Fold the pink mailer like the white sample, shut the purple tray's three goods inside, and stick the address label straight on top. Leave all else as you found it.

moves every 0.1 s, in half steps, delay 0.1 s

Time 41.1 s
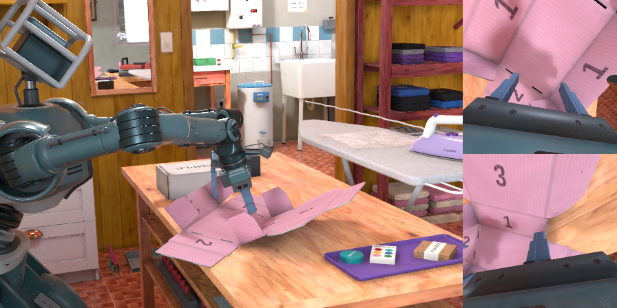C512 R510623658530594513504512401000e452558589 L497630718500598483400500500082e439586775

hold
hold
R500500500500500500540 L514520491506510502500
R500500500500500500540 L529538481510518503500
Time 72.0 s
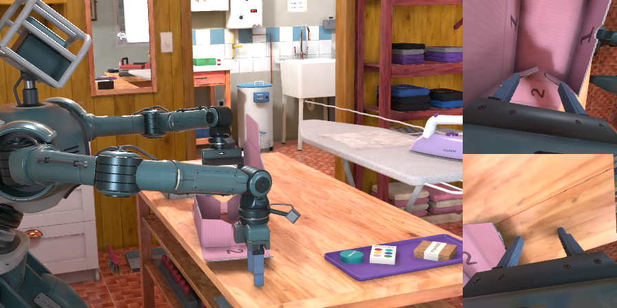C512 R509645605500600502512502401070e444576570 L492627716504598481401502490079e437586778

R499484539507500500500e504492505 L494540501504500505500
R499474532513500500500e495490496
R499466534520500497500 L496540499
R499466539525500493500
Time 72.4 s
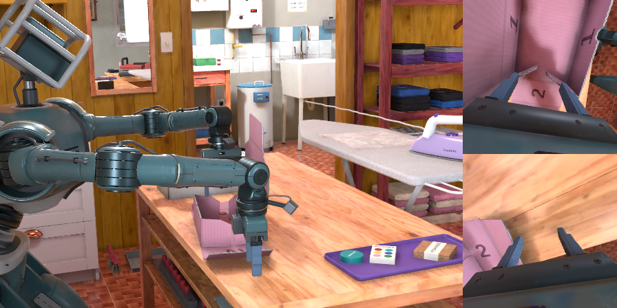C512 R508640612501600508512508401070e444574570 L492627716505598482401503490082e437586778

R499468542527502490500
R500470540525504486500
R501468546522504484500
R502466548520504483500
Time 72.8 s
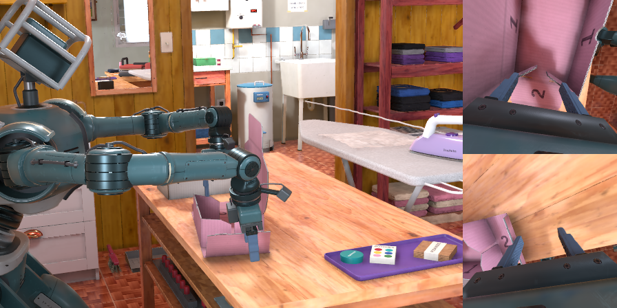C512 R508633620510596526511525404070e440574565 L492627716504598482401503490083e437586778

R501466553517506480500
R501466553513506480500
R503478537508504486500
R502494514
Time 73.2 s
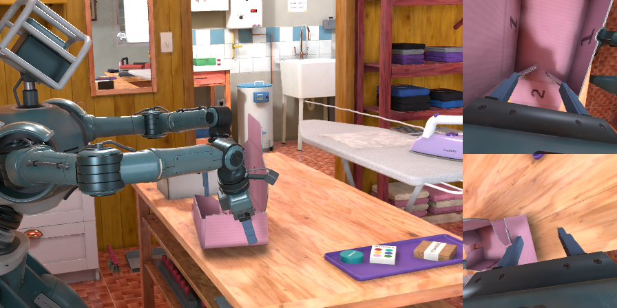C512 R507625630524590536512534407070e437573562 L492627715504598482401502489083e437586778

R503502502
hold
hold
R501494526498502493500 L495538504501502508500
R498486550498504486500 L494538505502502511500
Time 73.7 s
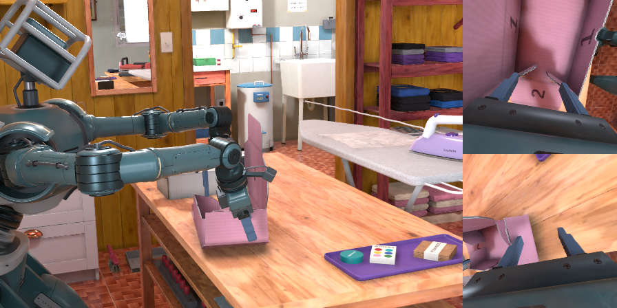C512 R507625631525590536512534407070e436573562 L492627715504598482401502489083e437586778

R497482565496506482500
R496484562496506482500
R496490562491504486500e526476532
R496496562488502489500e532474541
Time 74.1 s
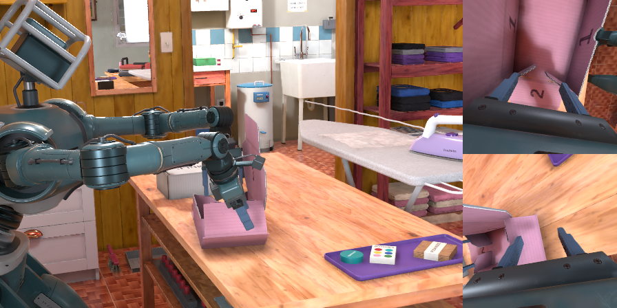C512 R506621642538587533512531406070e439570565 L491627715502598481400500490083e437586778

R495504564486500492500
R495508561484500495500
R495514561480500497500
R497520555480500497500
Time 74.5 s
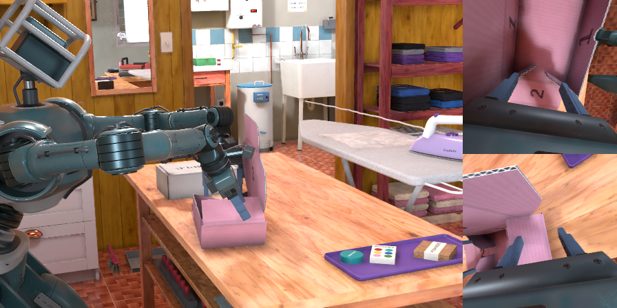C512 R504620654544586524513520403070e446565575 L491627715502598481400500490083e437586778

R499516534487500498500
hold
hold
hold
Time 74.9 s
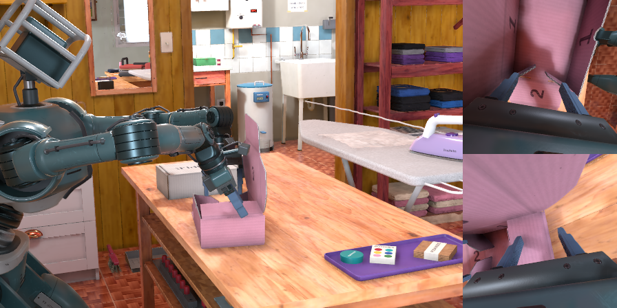C512 R503622662546587515512511401070e451563584 L491627715502598481400500490083e437586778

hold
R504518505492500501500
R503532510486500499500
R503538510484498498500
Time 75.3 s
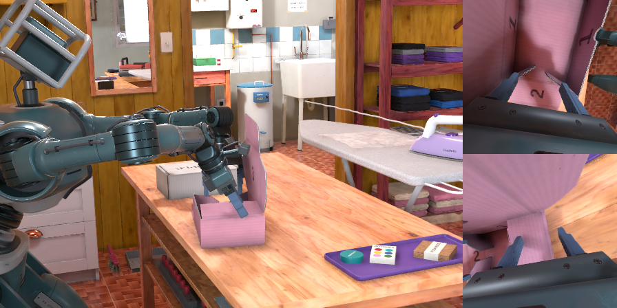C512 R503622662546587515513511401070e452564585 L491627715502598481400500490083e437586778

R503536502487500500500
R504536495492500501500
R505534494
R503526492
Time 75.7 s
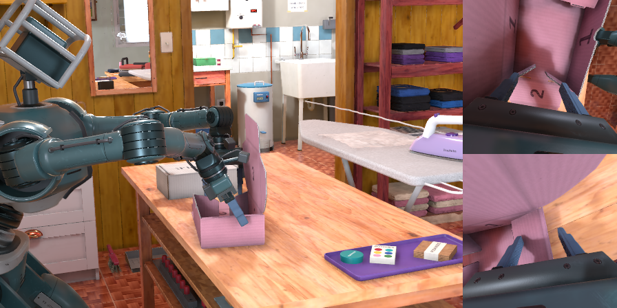C512 R503630663547588507513501401070e454565590 L491627715502598481400500490083e437586778

hold
R503506500
hold
hold
R498532496493500500460
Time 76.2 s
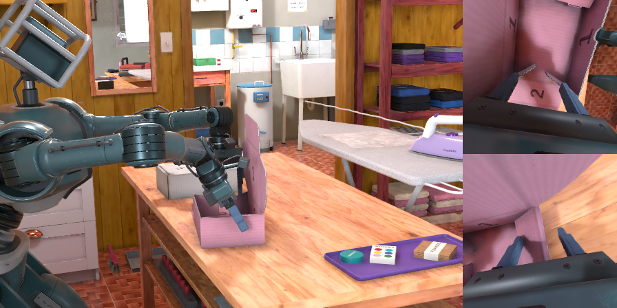C512 R503633662547588507513501401070e454566589 L491627715502598481400500490083e437586778

R494554491488500499460
R496546492486500499460
R501522496487500500460e508496523
R504508498486500499464
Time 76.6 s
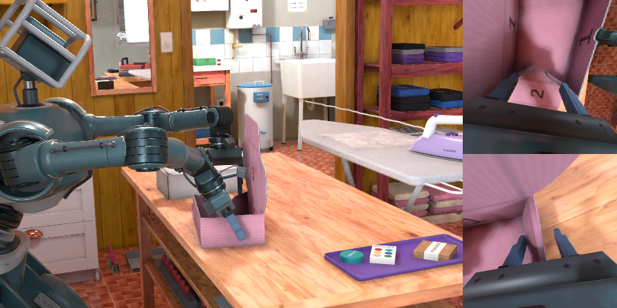C512 R502639661548588501513494401051e455569591 L491627715502598481400500490083e437586778

R504508491481502499500
R506512485481502499500
R504518491483500500500
R504518498486500499500
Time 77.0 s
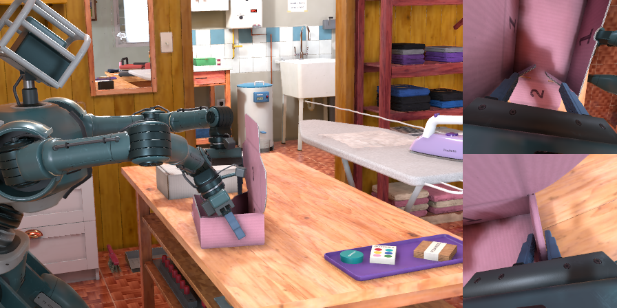C512 R502639661549587494513486402021e456567596 L491627715502598481400500490083e437586778

hold
R503518500494502501495
hold
hold
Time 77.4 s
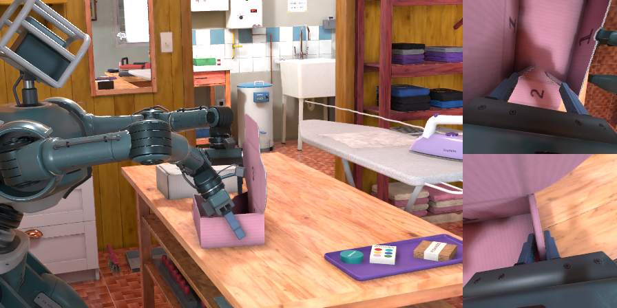C512 R502640660549586490513482403019e457566597 L491627716502598481400500490083e437586778

hold
R503532500492500501509
R503542500
R503544500492502501509
